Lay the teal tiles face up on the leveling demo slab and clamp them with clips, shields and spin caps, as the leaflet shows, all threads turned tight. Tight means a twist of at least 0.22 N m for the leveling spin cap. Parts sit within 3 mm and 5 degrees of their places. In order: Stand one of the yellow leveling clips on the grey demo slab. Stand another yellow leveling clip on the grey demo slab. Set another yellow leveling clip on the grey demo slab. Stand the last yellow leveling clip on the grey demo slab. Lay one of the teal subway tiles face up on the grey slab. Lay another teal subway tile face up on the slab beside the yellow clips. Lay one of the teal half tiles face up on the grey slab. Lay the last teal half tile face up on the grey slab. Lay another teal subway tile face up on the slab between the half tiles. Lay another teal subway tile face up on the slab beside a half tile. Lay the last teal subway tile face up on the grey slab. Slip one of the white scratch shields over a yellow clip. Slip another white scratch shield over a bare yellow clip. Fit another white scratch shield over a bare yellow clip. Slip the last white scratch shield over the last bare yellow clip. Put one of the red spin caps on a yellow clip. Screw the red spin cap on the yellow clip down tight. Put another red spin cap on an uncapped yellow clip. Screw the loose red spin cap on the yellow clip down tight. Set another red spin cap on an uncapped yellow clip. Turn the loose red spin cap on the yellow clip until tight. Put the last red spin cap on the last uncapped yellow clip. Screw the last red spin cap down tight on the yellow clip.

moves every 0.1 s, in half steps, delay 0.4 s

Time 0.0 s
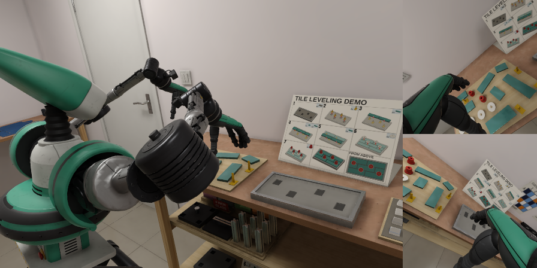C519 R510587444501600499571500570096t515488623i521606624m504606625r487607622l472604602e487544341 L474572521500600500428500430096t515512623i521394624m504394625r487393622l472396602e382558532

hold
R500494500 L500494498
R498484498e496482499 L498482498e507502496
R498470498e491462498 L498468498e511498494
R498456498e489448496 L498456498e510488490
R497448496502500500500e489444498 L497448496502500500500e512480487
R498448498e489440498 L498448498e507474486
R500450500e490436500 L500452500e504468487
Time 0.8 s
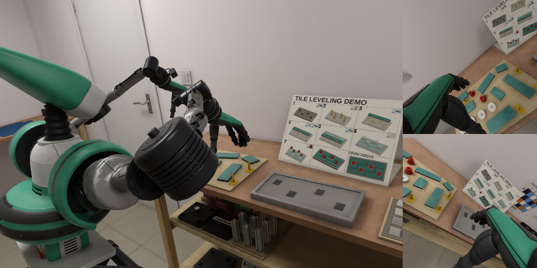C519 R510585444501600499571500570096t515488623i521606624m504606625r487607622l472604602e486543341 L474570521500600500428500430096t515512623i521394624m504394625r487393622l472396602e383558531

R500454500e492438502 L500456500e504466487
R500454500e492440502 L500456500e502466487
R500454500e492440502 L500452500e504464487
R500454500e492442502 L500454500e504464487
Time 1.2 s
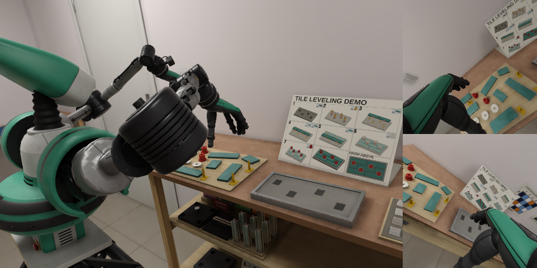C519 R509575444501600500571499570096t515488623i521606624m504606625r487607622l472604602e484532341 L474559521501600501428501430096t515512623i521394624m504394625r487393622l472396602e385554529

R500456500e495444503 L500456500e502466489
R500456500e495444503 L500458502e502466489
R500454502e495444503 L502458502e504464489
R500458502e496448503 L502458500e504466489
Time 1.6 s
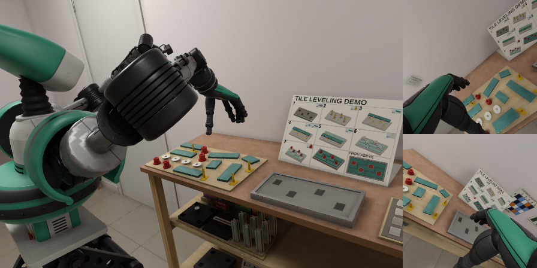C519 R510565444501600500571499570096t515488623i521606624m504606625r487607622l472604602e482519341 L474550521501600501428501430096t515512623i521394624m504394625r487393622l472396602e386547526

R500458500498500500500e496450503 L500458500e506470489
R502460500e496452503 L500460500498500500500e508474488
R502464500e498456502 L500466502e508478488
R500476502e500458502 L500476502e504484491
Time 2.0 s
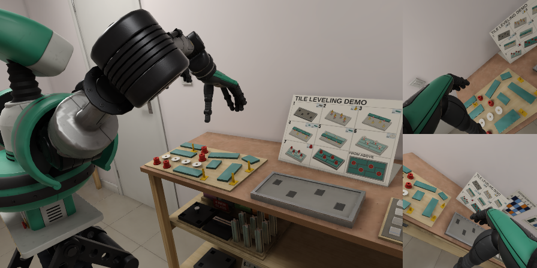C519 R510556444501600500571499570096t515488623i521606624m504606625r487607622l472604602e481508341 L474541521500600500428501430096t515512623i521394624m504394625r487393622l472396602e386539524

Re502474500 Le507498493
hold
hold
hold
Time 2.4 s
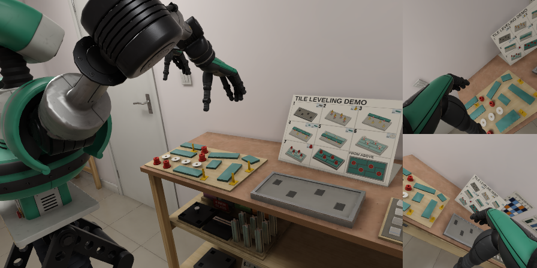C519 R510548444501600499571500570096t515488623i521606624m504606625r487607622l472604602e480498342 L474533521500600500428500430096t515512623i521394624m504394625r487393622l472396602e388534521

hold
hold
B502500505
L500498500 B506501516
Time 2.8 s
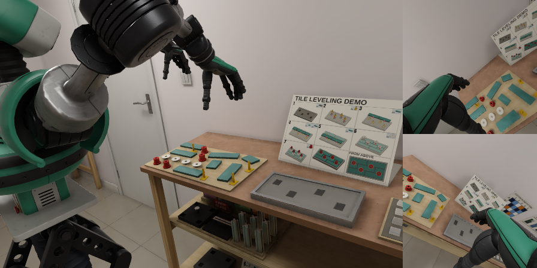C519 R510548444501600499571500570096t515488623i521606624m504606625r487607622l472604602e481495342 L474533521500600500428500430096t515512623i521394624m504394625r487393622l472396602e388534520

B512503530
R503500505 B517505543
B522506555
B525506566
B528507573
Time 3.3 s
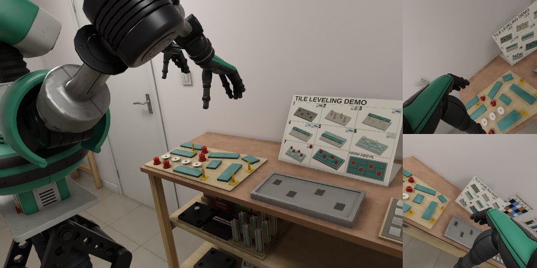C519 R510547446501600500570500572096t515488623i521606624m504606625r487607622l472604602e482495345 L472532523500600500430500429096t515512623i521394624m504394625r487393622l472396602e387534521

B530508578
B531509580
B530509579
B529508576
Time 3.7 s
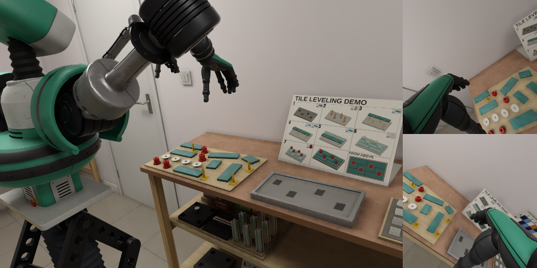C519 R508548472501600499559500581096t515488623i521606624m504606625r487607622l472604602e496495367 L460533543500600500441500419096t515512623i521394624m504394625r487393622l472396602e376534528

B527507570
B524506561
B519505550
B515504538
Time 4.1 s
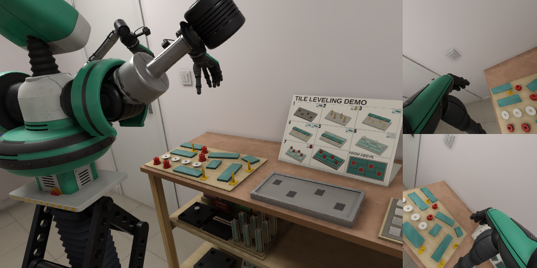C519 R499548509501600499539500592096t515488623i521606624m504606625r487607622l472604602e510495403 L436533567500600500460500408096t515512623i521394624m504394625r487393622l472396602e357534534

B509502524
B504501510
hold
hold
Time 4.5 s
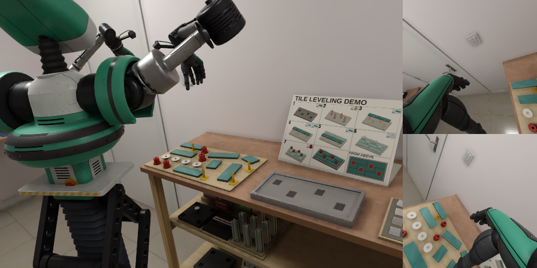C519 R485548537501600499522500597096t515488623i521606624m504606625r487607622l472604602e515495434 L413533583501600500477500403096t515512623i521394624m504394625r487393622l472396602e342534535

hold
hold
hold
hold
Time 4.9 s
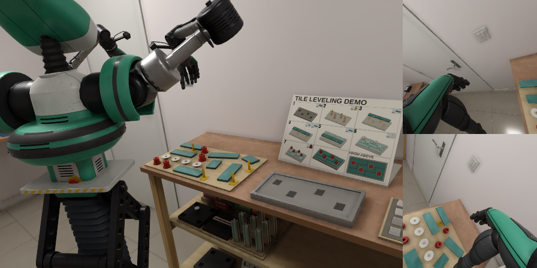C519 R481548543501600499518500598096t515488623i521606624m504606625r487607622l472604602e515495442 L407533586501600500481500402096t515512623i521394624m504394625r487393622l472396602e338534535

hold
hold
hold
Ri499500500m500491500r500498500
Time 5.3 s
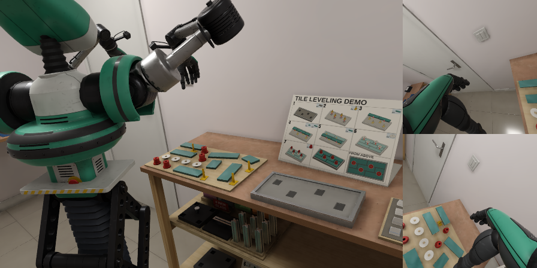C519 R481547542501600500518500598096t515488623i521606624m504606625r487607622l472604602e515495442 L407533585500600500481500402096t515512623i521394624m504394625r487393622l472396602e338534535

Ri497500500m500470494r500475500l501490505
Ri495500500m501447474r501445484l504460505
Ri495500500m502448453r502440459l507438484
Rm502468456r503460446l506447457
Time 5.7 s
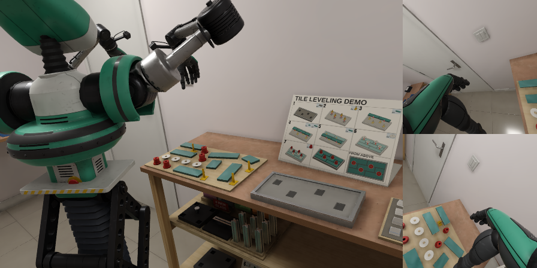C519 R481547542501600500518500598096t515488623i521606624m504606625r487607622l472604602e515495442 L408533585500600500481500402096t515512623i521394624m504394625r487393622l472396602e338534535

Rr501486460l503474455
Rm501499492r501498482l500496472
Rm500500498r500500495l500501491
R502504500t500502501i500492502l501500496
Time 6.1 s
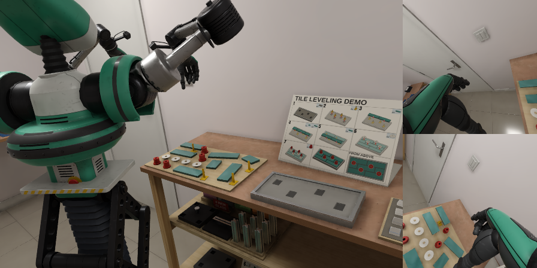C519 R481547542501600500518500598077t515488623i517605624m505554601r488554607l476565607e515495442 L407533585500600500481500402096t515512623i521394624m504394625r487393622l472396602e338534535

R516522491500506500500t500508502i500486502l501500498
R537546480500514500500t500512501i500484501
R555568471500520500500t500514501i500488500
R566582464500522500500t500510500i500490500
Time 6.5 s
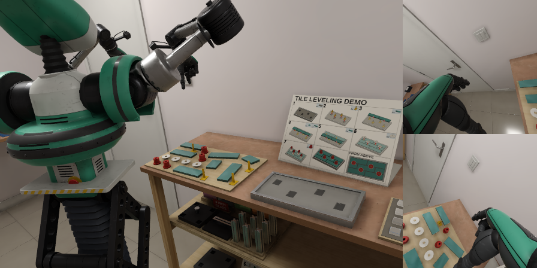C519 R481547542501600500518500598072t515488623i515605624m506544575r490540567l478539562e515495442 L408533585500600500481500402096t515512623i521394624m504394625r487393622l472396602e338534535

R568588462500524500500i500488500e525580460
R566590462500524500500t500502498i500488500e506538460
R566590462500526498500t500507500i500489500e491488465
R566590462500526498500t500511500i500488500
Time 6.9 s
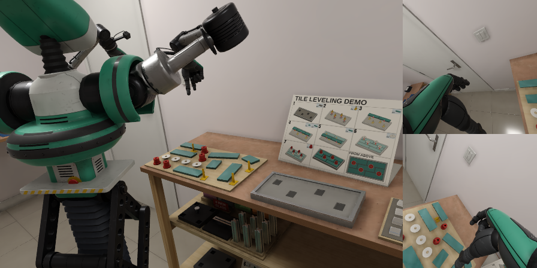C519 R488556539501600500526500596053t515498625i515588625m506544575r490540566l479539560e519502438 L407533585501600500481500402096t515512623i521394624m504394625r487393622l472396602e338534535

R568590462500526500500t500511500i500488500
R570590462500526500500t500509500i500494500
R574588461500526500500t500510500i500494500
R574586461500526500500t500511500
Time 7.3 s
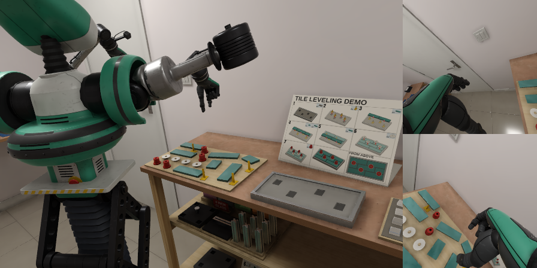C519 R502574531500600500542500591039t515506625i515575626m506544574r490540566l479539560e521511430 L408533585500600500481500402096t515512623i521394624m504394625r487393622l472396602e338534535

R575582458500528500500t500512500
R575578458500528498500t500504499i501494499
R574576461500528498500t501516495i503483494m500500498r500500498l500501498
R566576464500524500500t500504500i500501500m500500499r500500501l500500499
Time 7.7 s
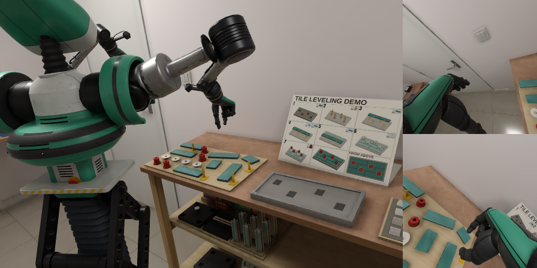C519 R515593523500600500558500581021t515518625i515565626m506544574r490540566l479539560e520508427 L407533585501600500481500402096t515512623i521394624m504394625r487393622l472396602e338534535

R542570475500516500500t500508498i500496498m500500499r500500499l500500499
R520558488t499494502i498510503m500500501r500500501l500500501
R505532497t500498501
R500510500
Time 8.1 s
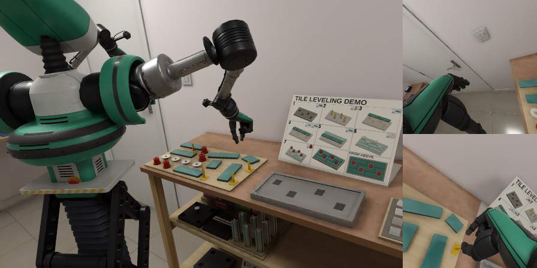C519 R531609514500600500573500569006t516529624i517556624m506544574r490540566l479539560e521512428 L407533585501600500481500402096t515512623i521394624m504394625r487393622l472396602e338534535

R498500500t500500501
hold
R500502500
R499516496500502500500
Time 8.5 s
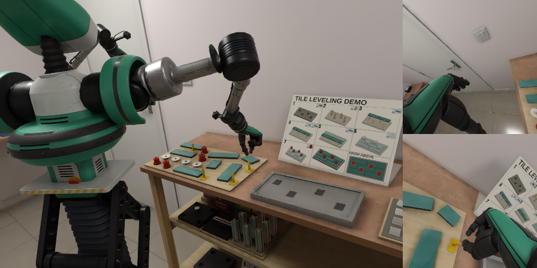C519 R537621511500600500577500564004t515532624i516559625m506544574r490540566l478539559e523519429 L408533585500600500481500402096t515512623i521394624m504394625r487393622l472396602e338534535

R498532490
R498538490
R499536494
R499532496
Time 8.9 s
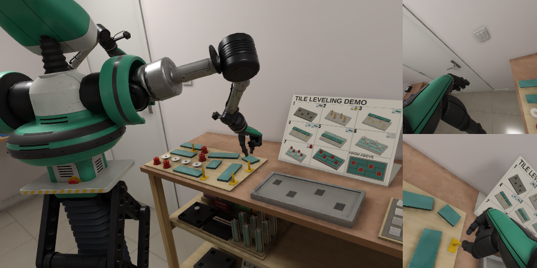C519 R537621511500600500577500564005t515532625i516561625m506544574r490540566l478539560e523519429 L407533585500600500481500402096t515512623i521394624m504394625r487393622l472396602e338534535

R500526498
R498516500
hold
R500500500
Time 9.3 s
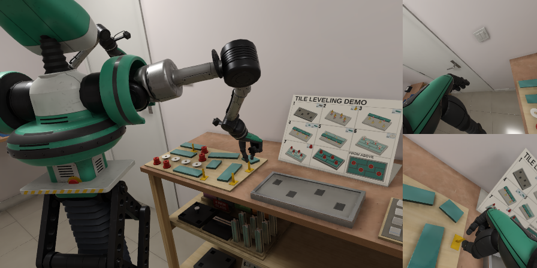C519 R537628509500600500578500563005t515532625i516561625m506544574r490540566l478539560e524523430 L408533585500600500481500402096t515512623i521394624m504394625r487393622l472396602e338534535

Rt500504500i500497500
Rt500506500i501495500
Rt500506500
Rt500506500i501495500
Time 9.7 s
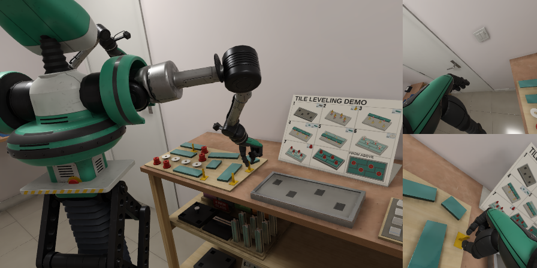C519 R536632509500600500578500563005t515532625i516561625m506544574r490540566l478539560e524526431 L408533585500600500481500402096t515512623i521394624m504394625r487393622l472396602e338534535

Rt500506500i500495500
Ri500495500
Rt500504499i500497499
Rt500508497i501493497m500500498r500500498l501500498
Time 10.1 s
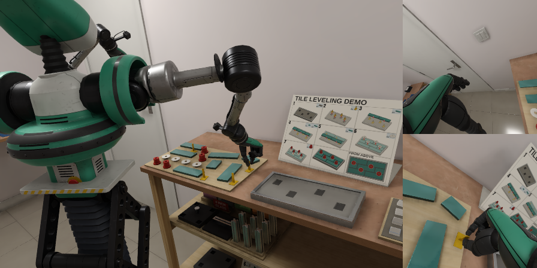C519 R536632509500600500578500563000t515537625i516557626m506544574r490540566l478539560e524526431 L408533585500600500481500402096t515512623i521394624m504394625r487393622l472396602e338534535

Rt501512495i502489495m500500497r500500497
Rt502514494i502491495m500500497l501500497
R500498500i502493496m500500497r500500497
R500488500t501513495m500500497r500500497l501500498
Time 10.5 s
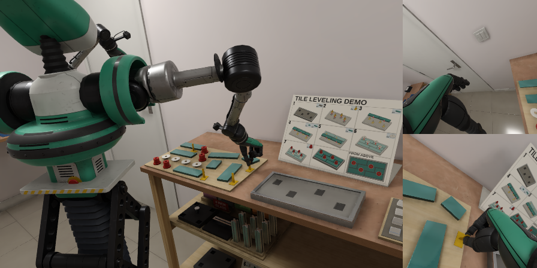C519 R536632509500600500578500563000t515540625i516554626m506544574r490540566l478539560e524526431 L407533585500600500481500402096t515512623i521394624m504394625r487393622l472396602e338534535

R500476500t501511496i501490495m500500497l500500498
R500472500t501509497m500500497r500500497l500500498
R498474500
R498484500m500500497r500501497l500501498
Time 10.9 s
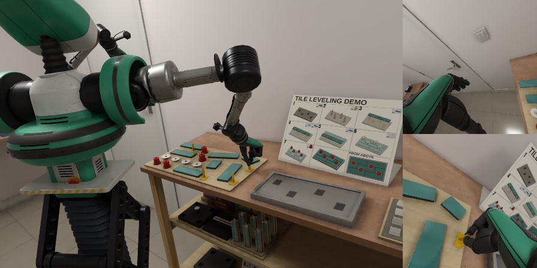C519 R537632509500600500578500563000t515541624i517554626m506544571r490540563l479539557e524526431 L408533585500600500481500402096t515512623i521394624m504394625r487393622l472396602e338534535

hold
hold
Ri502489496m500500497r500501498l500501498
R500496498
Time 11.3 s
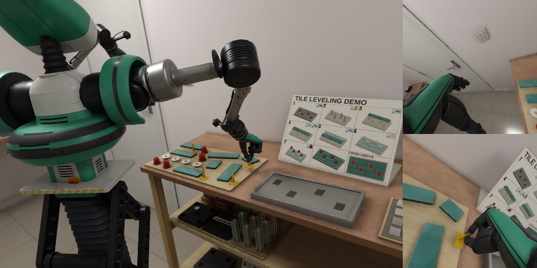C519 R536627509500600500578500563000t515542624i516554625m506544567r490540560l479539554e524522430 L407533585500600500481500402096t515512623i521394624m504394625r487393622l472396602e338534535

R500472498
R501446496m500501499r499501499l500501499
R512434479502500500500
R526440458502498502500
R542460433504496501500
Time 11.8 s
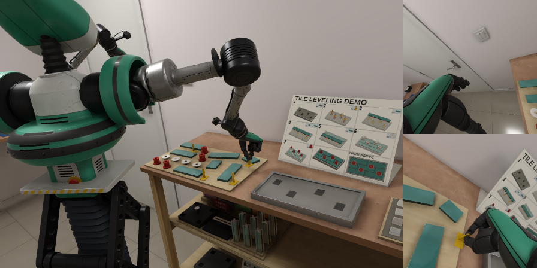C519 R536626509500600500578500563000t515542624i516554625m506544564r490541557l478541552e523522430 L408533585500600500481500402096t515512623i521394624m504394625r487393622l472396602e338534535

R553480416505496503500
R559496407505496503500
R559502407505496503500
R554514412505496503500
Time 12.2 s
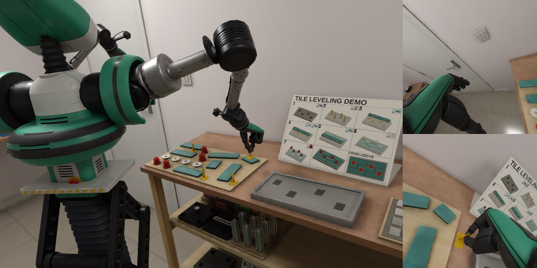C519 R539615505500600501578499563000t515542624i516554625m506545563r490542556l478542551e520509426 L407533585500600500481500402096t515512623i521394624m504394625r487393622l472396602e338533535

R547524421505498503500
R534536446
R517546472
R505550493500498500500
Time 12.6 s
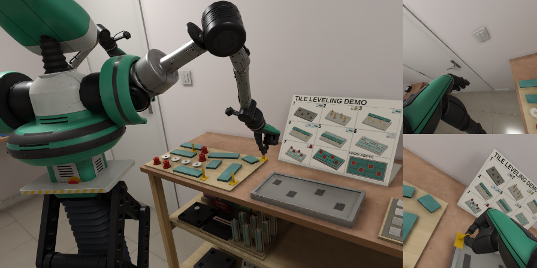C519 R550612487498600505576498565000t515542624i516554625m506545563r490542556l478542551e514501418 L408533585501600500481500402096t515512623i521394624m504394625r487393622l472396602e338534535

R502546500
R500528502
hold
hold
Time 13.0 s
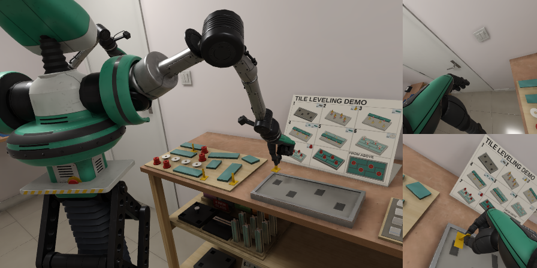C519 R557619475496600507575498566000t515542624i516554625m506545563r490542556l478542551e513507410 L407533585501600500481500402096t515512623i521394624m504394625r487393622l472396602e338534535

hold
hold
R497502495500502500500
R496506489500502498500
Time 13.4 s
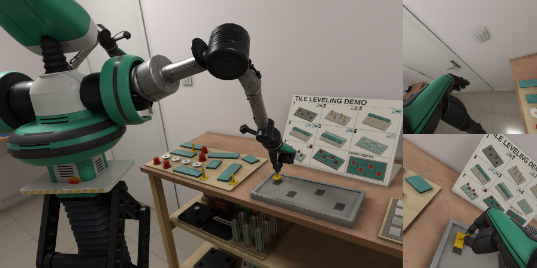C519 R557626475496600507574498567000t515542624i516554625m506545563r490542556l478542551e515513409 L408533585500600500481500402096t515512623i521394624m504394625r487393622l472396602e338534535

R495506485
R495504487
R496504491
R497502496
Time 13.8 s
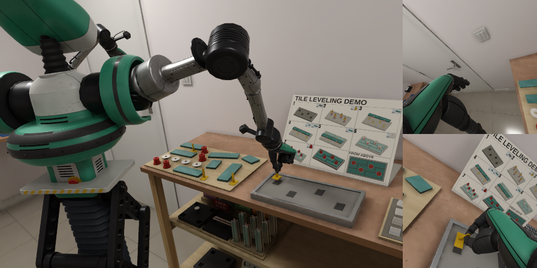C519 R557626475496600507575498566000t515542624i516554625m506545563r490542556l478542551e515513409 L407533585500600500481500402096t515512623i521394624m504394625r487393622l472396602e338534535

hold
hold
hold
R500504502500502498500
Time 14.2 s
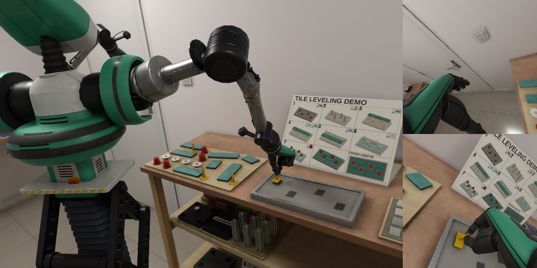C519 R556627472497600507575498566000t515542624i516554625m506545563r490542556l478542551e514514407 L407533585500600500481500402096t515512623i521394624m504394625r487393622l472396602e338534535

R501508504498502498500
R500508502
R502506500t503510497r500501500
R504502499
R504500501
